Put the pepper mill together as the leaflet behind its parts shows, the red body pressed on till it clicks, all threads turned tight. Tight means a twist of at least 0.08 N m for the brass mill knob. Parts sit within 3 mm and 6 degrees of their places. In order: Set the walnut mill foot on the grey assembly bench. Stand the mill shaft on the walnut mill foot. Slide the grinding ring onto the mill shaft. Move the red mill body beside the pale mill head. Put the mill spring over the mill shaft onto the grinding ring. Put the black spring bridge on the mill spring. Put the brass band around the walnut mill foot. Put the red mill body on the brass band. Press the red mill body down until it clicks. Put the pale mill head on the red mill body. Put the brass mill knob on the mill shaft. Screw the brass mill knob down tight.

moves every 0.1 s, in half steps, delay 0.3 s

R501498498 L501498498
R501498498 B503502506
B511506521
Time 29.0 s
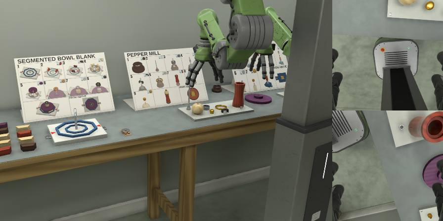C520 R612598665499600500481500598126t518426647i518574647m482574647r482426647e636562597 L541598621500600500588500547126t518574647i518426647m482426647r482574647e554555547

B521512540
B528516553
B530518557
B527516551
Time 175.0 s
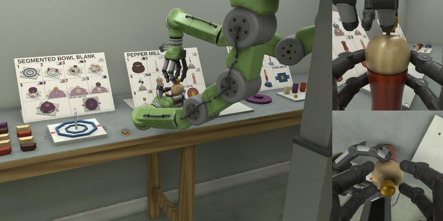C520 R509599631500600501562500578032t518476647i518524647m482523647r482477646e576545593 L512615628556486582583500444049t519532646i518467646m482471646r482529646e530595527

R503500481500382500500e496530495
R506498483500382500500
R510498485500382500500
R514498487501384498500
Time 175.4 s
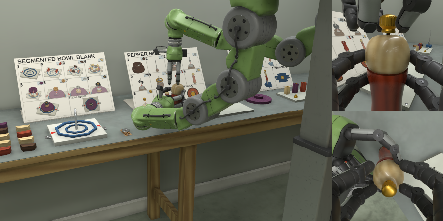C520 R508599628500600500484500599032t518476647i518524647m482523647r482477646e576551591 L512615628556486582583500444049t519532646i518467646m482471646r482529646e530595527

R515500488501382498500
R518500491500382500500
R519500494498382499500
R522500498499382497500e509506500
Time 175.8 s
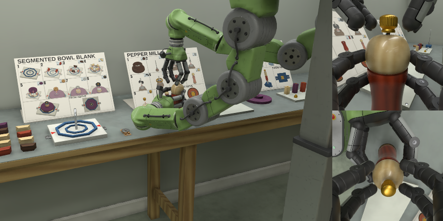C520 R510599625500600501415499553032t518476647i518524647m482523647r482477646e577556589 L512615628556486582583500444049t519532646i518467646m482471646r482529646e530596527

R520498501501382498500e512494499 Le495494504
R520498506500382500500e512494504
R518500509500384500500e511496506 Le499502502
R516498513500382500500e507496508
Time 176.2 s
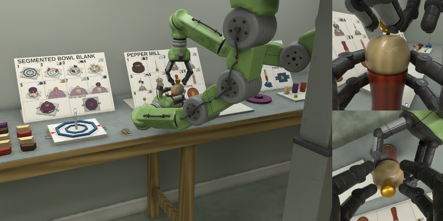C520 R514599624500600500402500482032t518476647i518524647m482524647r482477646e579558589 L512615628556486582583500444049t519532646i518467646m482471646r482529646e530595527

R512500515501382498500e503498508
R508498515501382498500e499498511
R505498516500382500500e496498512
R502498517500382500500e496498512 Lt500473491i501541483m501535486r501466486
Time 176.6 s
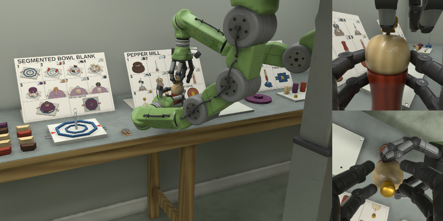C520 R517599626499600500448500415032t518476647i518524647m482524647r482477646e581558589 L512615628556486582583500444049t519532646i518467646m482471646r482529646e530595528

R500500518500382500500e491506513 Le500502500
R494498517502382501500e488502514 Le499498502
R491498513502382501500
R488498510502380501500
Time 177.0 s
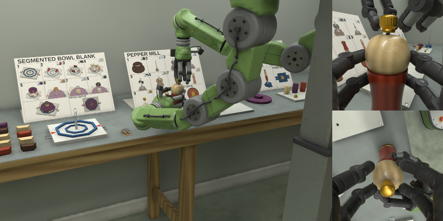C520 R517599630500600500539500408032t518476647i518524647m482524647r482477646e580558592 L512615628556486582583500444049t519532646i518467646m482471646r482529646e530596527

R487498507500384500500
R489498503500406500500 Lt500472491i501542482m501536486r501465486
R493498501502432501500t500503500i500497500m500497500r500502500
R496500500502462501500t500509500i500492500m500492500r500508500
